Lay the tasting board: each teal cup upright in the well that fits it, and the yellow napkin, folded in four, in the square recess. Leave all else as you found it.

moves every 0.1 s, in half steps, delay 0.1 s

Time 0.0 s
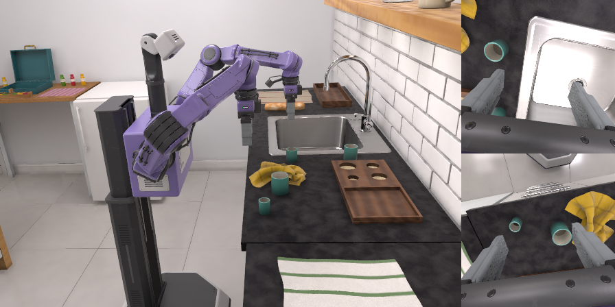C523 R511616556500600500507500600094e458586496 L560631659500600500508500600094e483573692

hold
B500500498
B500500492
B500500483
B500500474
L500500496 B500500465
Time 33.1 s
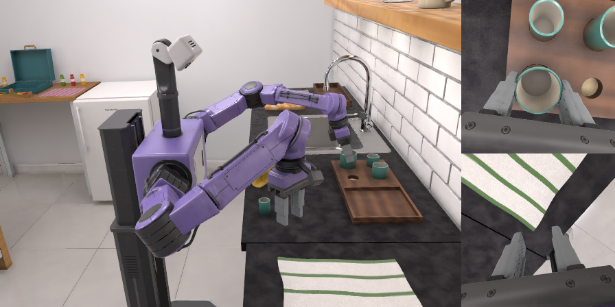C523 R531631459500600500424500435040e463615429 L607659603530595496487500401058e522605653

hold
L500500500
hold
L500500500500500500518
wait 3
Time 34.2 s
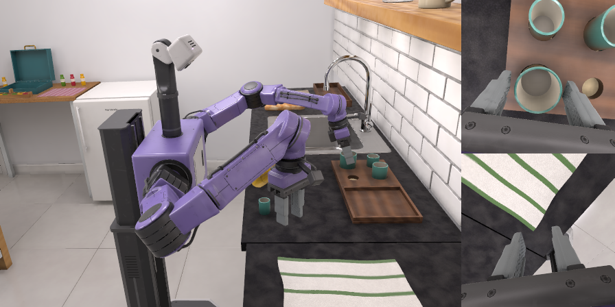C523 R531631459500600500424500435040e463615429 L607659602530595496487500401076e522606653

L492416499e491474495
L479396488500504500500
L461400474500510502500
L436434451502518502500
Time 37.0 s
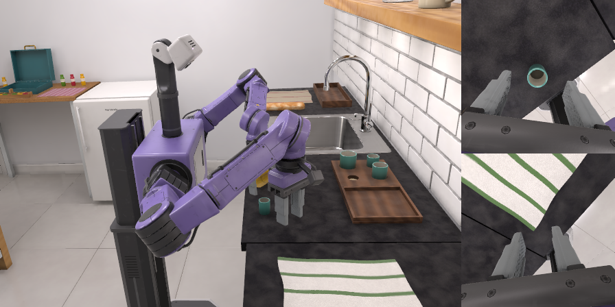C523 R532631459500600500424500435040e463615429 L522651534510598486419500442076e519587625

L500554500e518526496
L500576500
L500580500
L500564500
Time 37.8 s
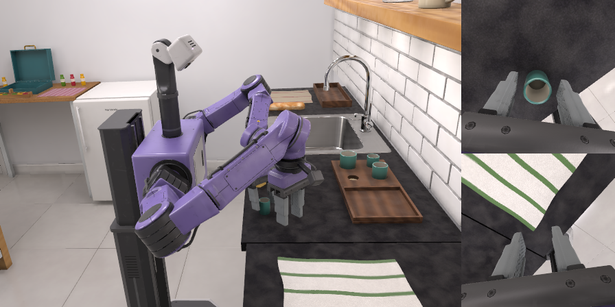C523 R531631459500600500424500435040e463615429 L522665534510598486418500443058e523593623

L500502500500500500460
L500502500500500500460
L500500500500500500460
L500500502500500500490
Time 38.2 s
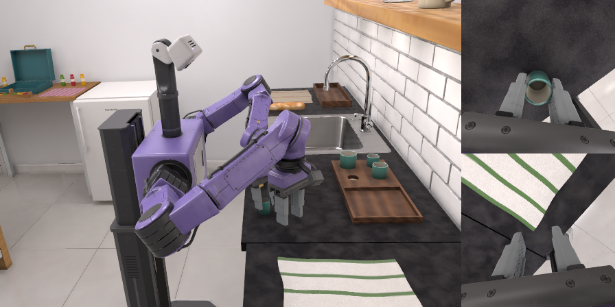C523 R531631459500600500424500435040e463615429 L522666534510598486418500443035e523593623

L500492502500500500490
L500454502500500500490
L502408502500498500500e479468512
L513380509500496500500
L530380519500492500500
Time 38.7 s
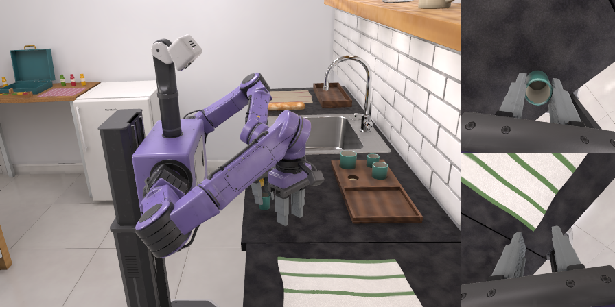C523 R532632459500600500424500435040e463615429 L522659534510598486418500442035e522591624

L560408536500486500500
L590438552500478500500
L616466568500472500500
L631484578500468500500e504518554
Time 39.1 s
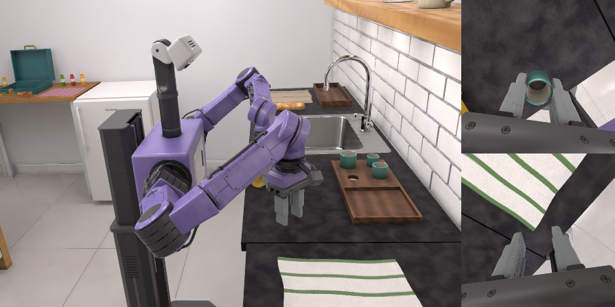C523 R531631459500600500424500435040e463615429 L531645539511598486423500436035e519587629

L638494583500466500500e508524551
L642498587500464500500e509526543
L644500587500464500500e508524535
L644500587502464500500e509524525
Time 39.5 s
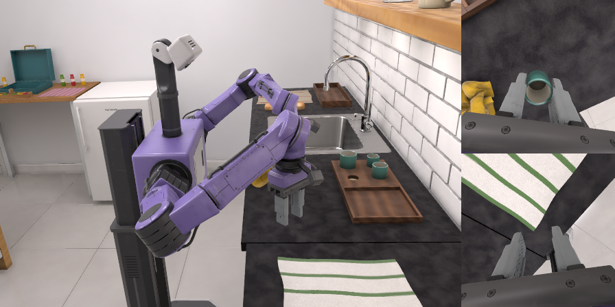C523 R531631459500600500424500435040e463615429 L551643551513598488435499424035e519590637

L642500587502464498500
L642500587502464498500
L642500587500464498500
L642500587500466498500
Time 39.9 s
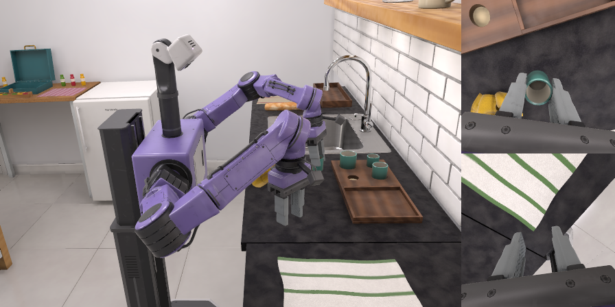C523 R531631459500600500424500435040e463615429 L572644564514599491450499413035e521593640

L644500587500466498500
L636500582500466498500e525532469
L601500561
L560500536500484498500
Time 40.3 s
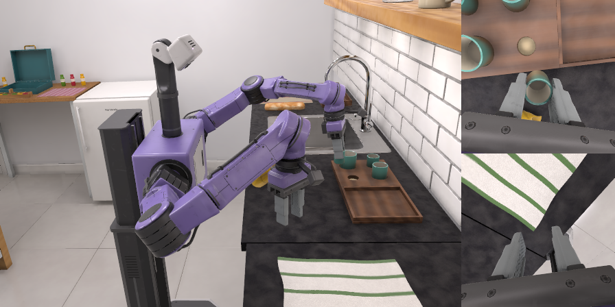C523 R531631459500600500424500435040e463615429 L593644576516599493466499406035e523597638

hold
hold
hold
hold
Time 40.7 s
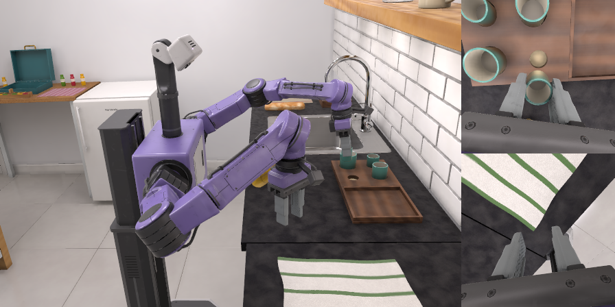C523 R531631459500600500424500435040e463615429 L598644579517598494470499404035e525599636

L525526491
L545552485
L547584485
L533600490
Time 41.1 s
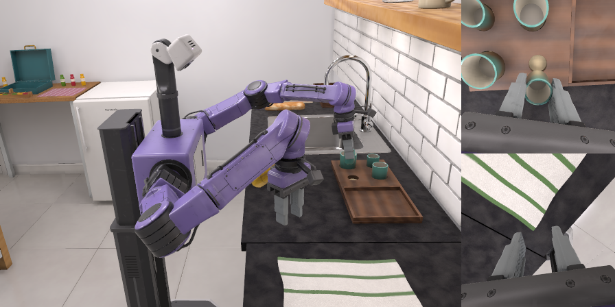C523 R531631459500600500424500435040e463615429 L602647578516598494471499404035e526601633

L516588496
L502564500
L500542502
L498534500
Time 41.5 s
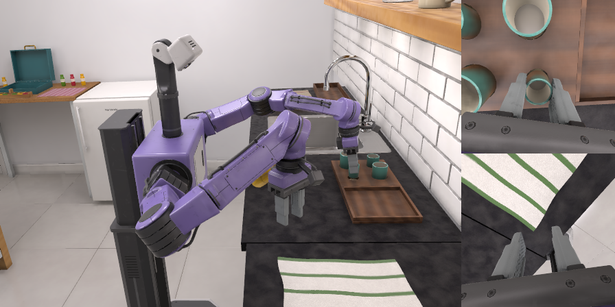C523 R532631459500600500424500435040e463615429 L605660578517598494471499404035e529606631

L500524500
hold
hold
hold
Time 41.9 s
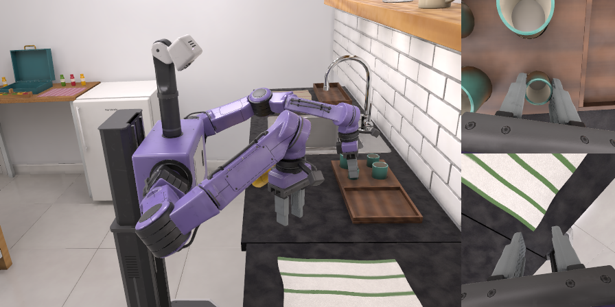C523 R532632459500600500424500435040e463615429 L605663577517598494471499404035e529608632

hold
R497508547500490500494 L500500500500500500517
R492516593500480500500 L500492500
R489524638500470500500 L498456500
R487526656500466500500 L492414505500502500500e491470495
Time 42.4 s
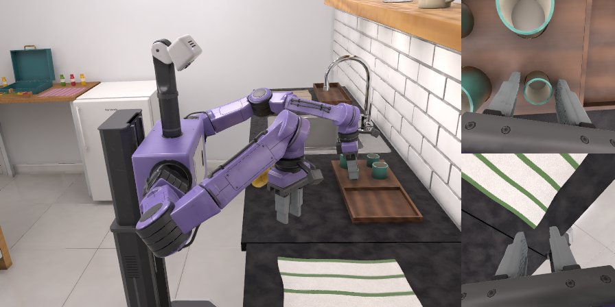C523 R531632463500600500426500433034e464614430 L605663577517598494471499404052e529608632

R486528663500464500500 L477394513500508502500e483462512
R486530663502464500500 L456400525502514502482
R486530663502464500500 L426434542505526506500
R486530665502464500500 L400468561505536508500
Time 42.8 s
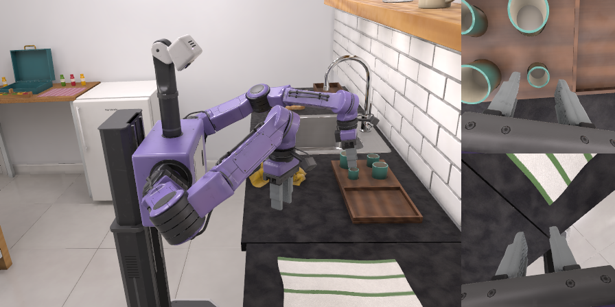C523 R529636486500600499439499421034e472609433 L602651578516598494468500405052e527603633

R486528667502464500500e593460558 L379494574507544509500
R486530667502464500500e600466567 L368510581507548509500
R486530665502464500500e603470579 L362516584507550511500
R486530665504464500500e605474591 L360518584507550511500
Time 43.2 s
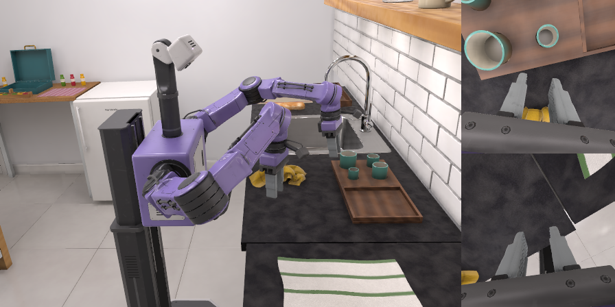C523 R528641511500600499454499411034e485603441 L587647588513599494450501413034e521599650

R486530665504464500500e602476603 L360518584507550511500
R486528667504464500500e599480614 L358518584507550511500
R486530665502464500500e594486624 L358520584507550511500
R486530665502464500500e587494633 L358520584507552511500
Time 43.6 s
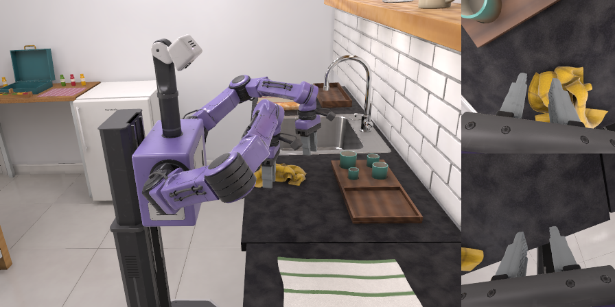C523 R526645534500600500471500404034e500598455 L567650600507600495430501428034e510602668

R486530665502466498500e578500640 L360520584507552511500
R486530667502466498500e569508647 L368518581507548511500
R486528667504466500500 L400514561507536509500
R487528658502466500500
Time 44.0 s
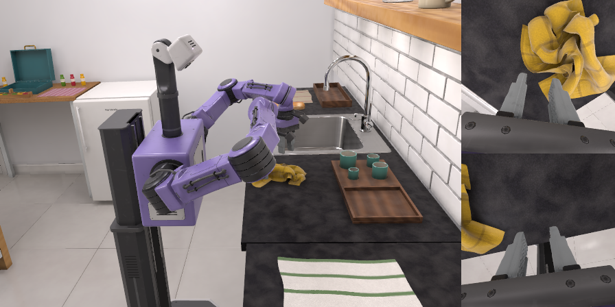C523 R524649558500600500488500401034e512597475 L547652613502600498414500449034e497608681

R489520618504474500500 L471506515
R494514571
L496502498500502502500
hold
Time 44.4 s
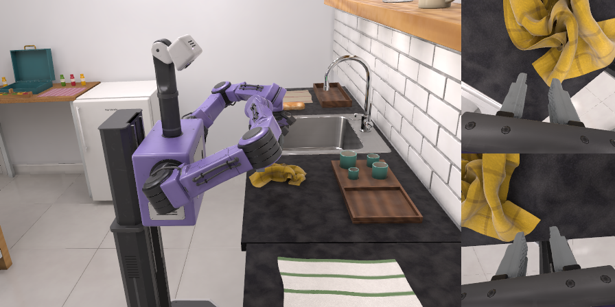C523 R522653578500600500503500400034e517599494 L539653617499600500410499457034e492611685

hold
R500500502500500500500 L500500500
hold
hold
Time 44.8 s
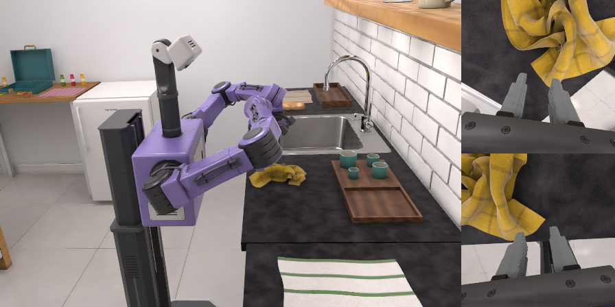C523 R522653580500600502504502400034e518599495 L539653617499600499410498457034e492611685

R502532498500502500500 L500532498
R502566498500506500500e516536500 L500566498
R502594500500508500500e520550500 L500594496500502500500
R502600500500510500500e520554502 L502600496
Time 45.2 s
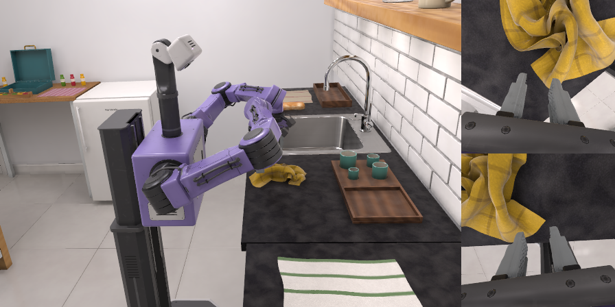C523 R522656580500600501503501400034e518601495 L539656617499600500410498457034e492612685

R500582500e516546502 L502582498
R498558500e510530501 L500558498
Re506516501 L498532498
hold
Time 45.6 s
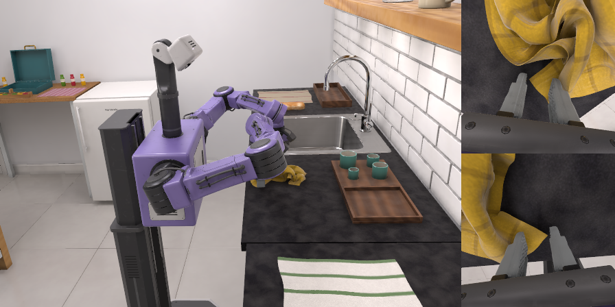C523 R522670580500600501499501400034e521608495 L539670617498600500409498458034e493616686

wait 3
R500502500
hold
R500504500 L500504500
hold
R500506500500500500466 L500504500500500498466
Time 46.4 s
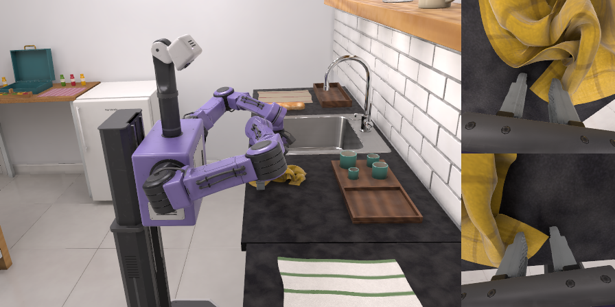C523 R522671580500600501499501400034e521609495 L539671616498600499409498458034e493617686

hold
hold
L502504502500500500500
hold
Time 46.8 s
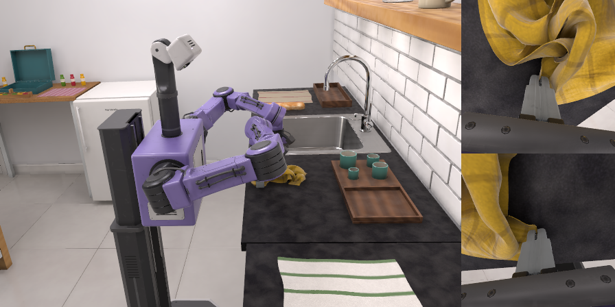C523 R522671580500600502499502400002e521609495 L539671616499600499409499458002e493617686

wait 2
R493462489498514500500 L490462503500476500500
R485420477496530500500 L480420504500452500500
R476384468500546502500e460412466 L466384506500428500500
R468372463504554504500e455412455 L456372503496414504500
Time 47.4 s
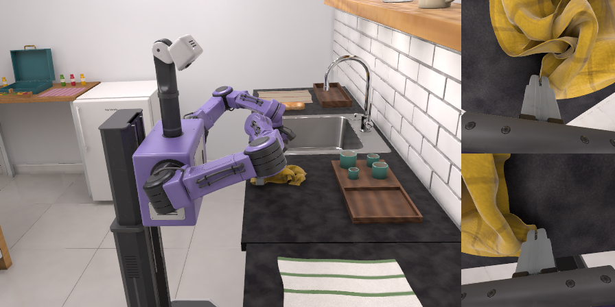C523 R521666578500600501491501400002e520606494 L538666617499600499415499447002e492616687

R465380460511560505500e451426441 L450380501493404509500
R467390459515562506500 L450390501487398513500
R467396459519566508500 L450396501484394516500
R465398460521566508500 L448398502482394516500
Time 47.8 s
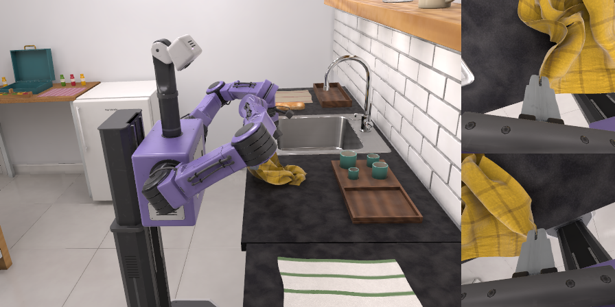C523 R516648572499600506462506408002e513593486 L531648617497600494449494414002e486611688

R463398460523566510500 L448398500480392516500
R465400460523566510500e433462421 L448400500480394518500e465506512
R466402462525566511500e433472421 L447402498480394522500e473512511
R468406461528564515500 L448404500479396528500e481516510
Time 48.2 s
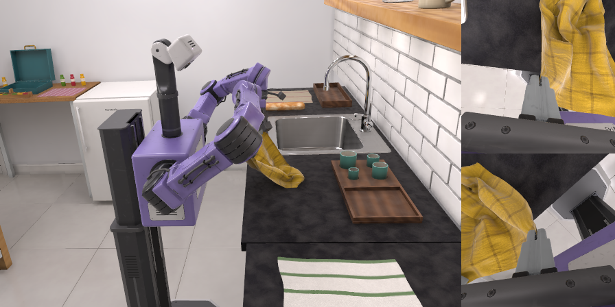C523 R511633566499598518433513427002e504586475 L523633617496598482502482402002e480610690

R466406464530562519500 L448406500476398537500e483514508
R466408464535560522500 L447408498475402543500e483512508
R466410466537560524500 L447408498471404547500e485516508
R466410466537558526500 L449408498469406550500e483518508
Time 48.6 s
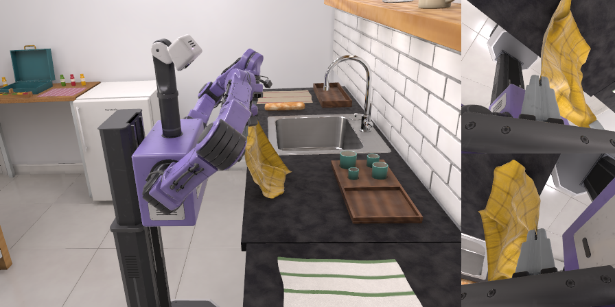C523 R506619561499594534413516454002e494584463 L516619617493594467553476419002e477613691

R468410465539558528500 L449408498469408552500e485520508
R468410465539556528500 L451408497469408552500e485522508
R468408465539558528500 L451408497469408552500e487524507
R470412465539554526500 L455412497469412550500
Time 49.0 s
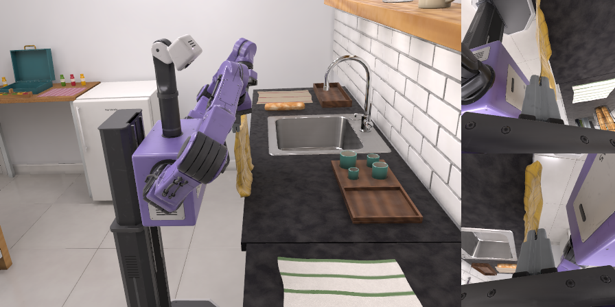C523 R502606556500585552402509485002e484586451 L508606617490585449589484457002e474615692

R479434474528540519500 L468436500476434537500
R486462485517524512500 L480460500485460524500
R495484494
hold
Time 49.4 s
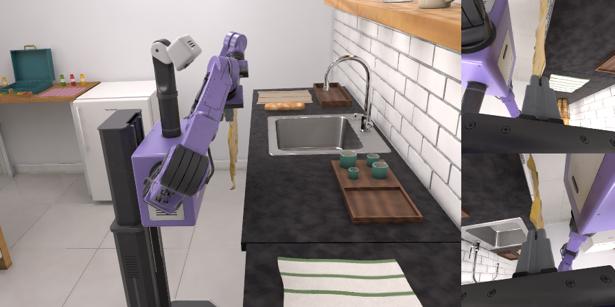C523 R498596552504577564400500506002e475589444 L503596616495577436600499490002e472618693

L502500500500498502500
L500500500
hold
hold
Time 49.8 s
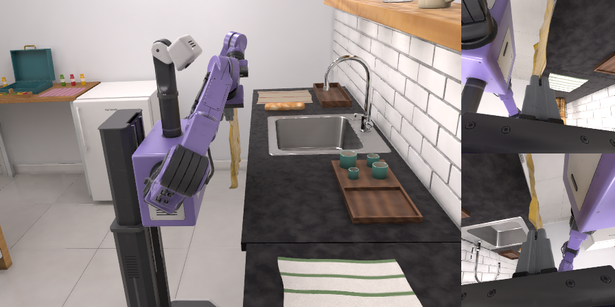C523 R498596552504576564400499507002e475589444 L503596616495576436600500492002e472618693

hold
hold
hold
hold
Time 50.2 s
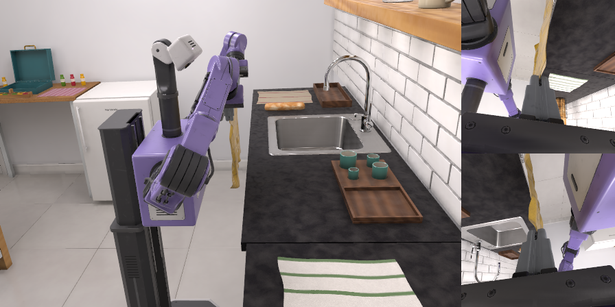C523 R498596552504577564400499507002e475589444 L503596617495576436600500492002e472618693

hold
hold
hold
hold
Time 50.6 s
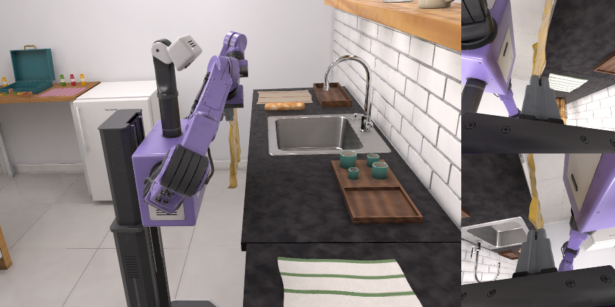C523 R498596552504577564400499507002e475589444 L503596617495576436600500492002e472618693

hold
hold
hold
hold
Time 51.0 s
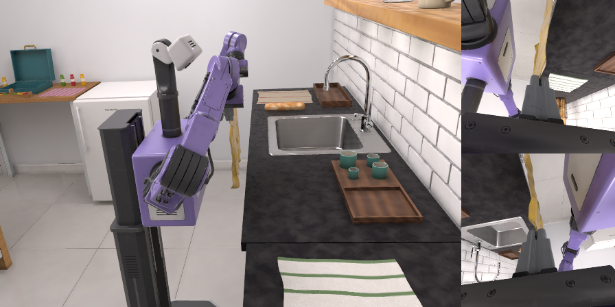C523 R498596552504577564400499507002e475589444 L503596616495576436600500492002e472618693

hold
hold
hold
hold
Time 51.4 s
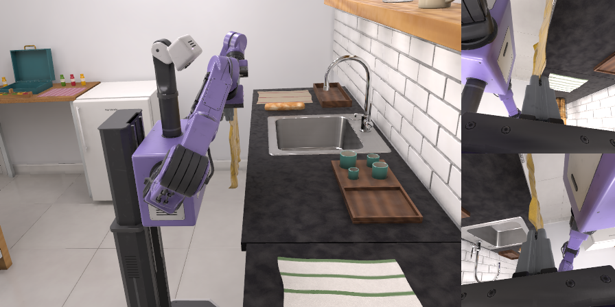C523 R498596552504577564400499507002e475589444 L503596616495576436600500492002e472618693

R500506498 L500506500
R502536496 L502536502
R507566493500502498500 L506568503
R529578491 L530580503502498500500
R557570490 L558572500
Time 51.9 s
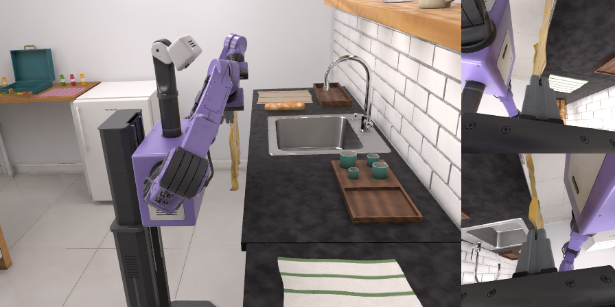C523 R499599552504577564400499507002e474591443 L504599617495576436600500492002e471621694

R591550488 L592550496
R619534487 L618534493
R633532485e552514514 L634532491
R637538487e556516518 L638538491
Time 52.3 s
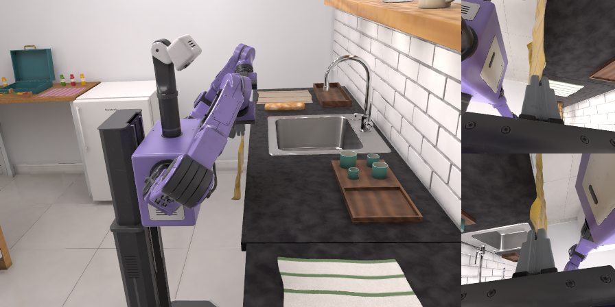C523 R509608551505576564400500507002e477595441 L514608616495577436600500492002e472623694

R635552487e556522518 L636552491
R633562487e554524518 L634562491
R631568488e555526520 L632568492
R631572488e555526522 L632572492
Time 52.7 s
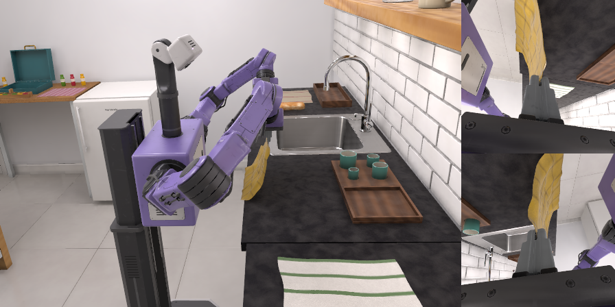C523 R528615549505576564400500507002e486597444 L533615615494577436600501492002e479617692

R629572488e557528526 L630572492
R629574488e558528530 L630574492
R629572488e558528534 L630572492
R629574486e560532538 L630574492
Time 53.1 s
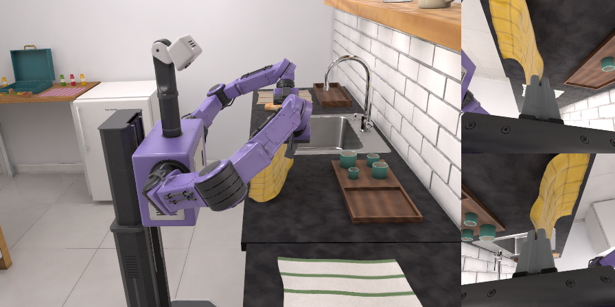C523 R547625548505576564400500507002e494601448 L552625613494577436600501492002e488614688

R629574486e563536543 L632572492
R623570486 L626570492
R593554490 L594552494
R558532494 L558532496
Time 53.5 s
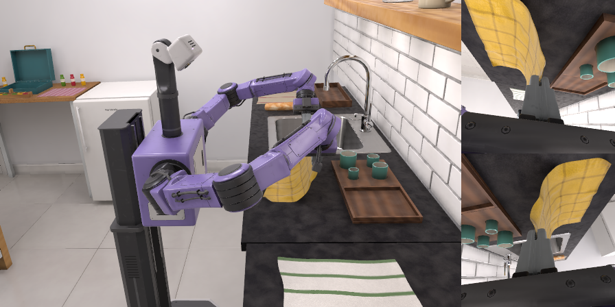C523 R566636546504576564400500507002e503606454 L571636612494577436600501492002e500612681

hold
hold
hold
hold
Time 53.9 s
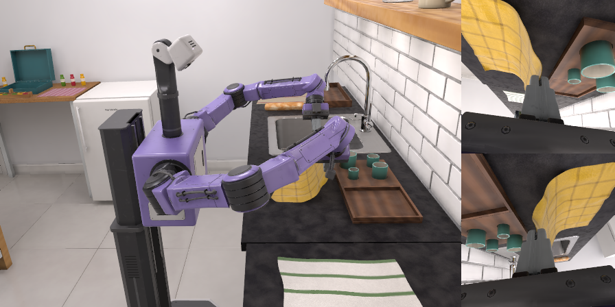C523 R573640545505576564400500508002e506608457 L578640611495577436600500492002e504612677

hold
hold
hold
hold
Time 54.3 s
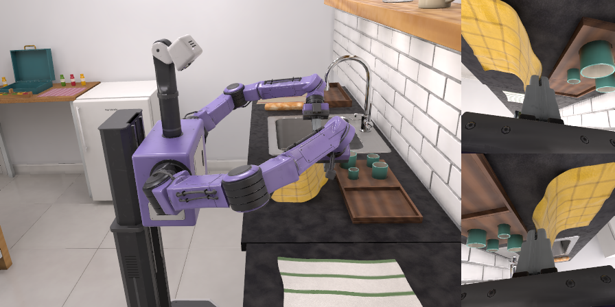C523 R573640545505576564400500508002e506608457 L579640611495577436600500492002e504612677

hold
R460510504489494491500 L461510508509510489500
R419520513478486482500 L421520517518518478500
R381530519467478475500 L386530523527528469500
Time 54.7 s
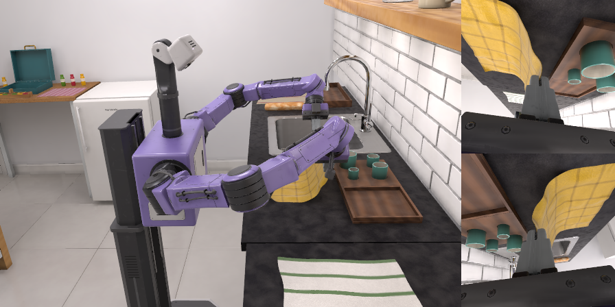C523 R572641546506577563400502507002e506608456 L577641611496578437600498491002e504612678

R364532523461472472500e464464480 L368532527530532464500
R365544521457468473500e475464495 L370544524536536466500
R375556520451462475500e489464509 L378556523543542467500
R385572517445454478500 L388572520549548470500
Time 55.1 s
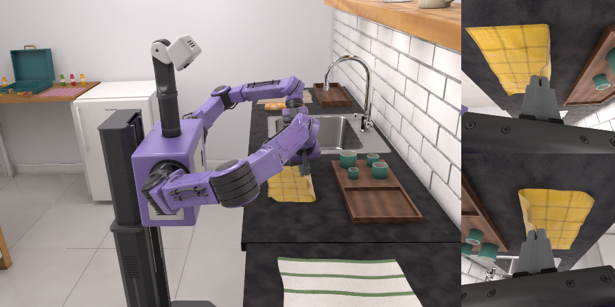C523 R553646549510587549402516492002e501603453 L558646615501587450595484474002e491616687

R395582516440448482500 L396582522555554472500
R407590512438444487500 L407588518558556478500
R421592511439442495500 L421590517559558484500
R438590507444444504500 L439590513556556494500
